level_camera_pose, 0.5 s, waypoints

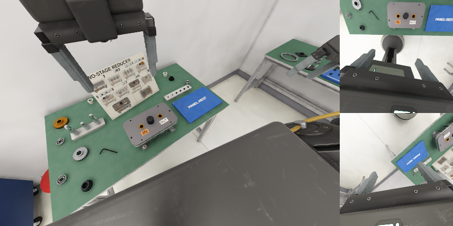R 490 263 357, -25 96 13, -96 -23 -16, 110. L -91 136 179, 0 100 0, 92 0 38, 110. Base. Camera 668, 0 82 57, 100 0 0
R622566339475596513404477484110 L477534295500600500592500538110 B500500500

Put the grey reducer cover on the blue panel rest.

R593602347454589500424460449110
